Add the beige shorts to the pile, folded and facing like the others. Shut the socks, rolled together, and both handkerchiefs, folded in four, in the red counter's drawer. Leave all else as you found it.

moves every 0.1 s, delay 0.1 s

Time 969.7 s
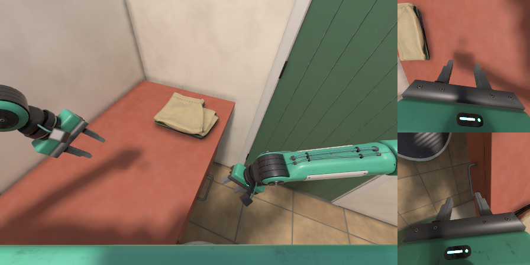C548 R529648312461591517416458535051e640573294 L422602324528593524442537428047e338557247 E500548

hold
hold
hold
hold
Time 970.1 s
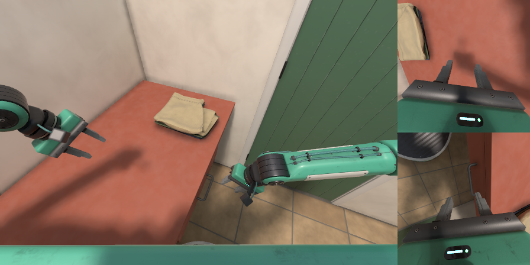C548 R529648312461591517416458535051e640573294 L422602324528593524442537428050e338557247 E500548

hold
R501500499
hold
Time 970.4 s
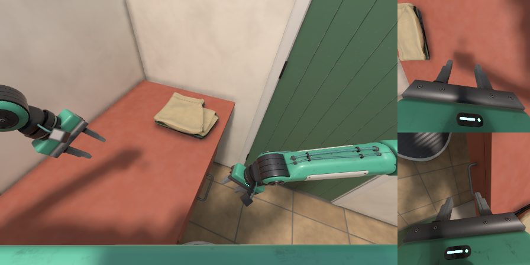C548 R529648312461591517416458535051e640573294 L422602324528593524442537428050e338557247 E500548

hold
hold
hold
hold
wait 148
done
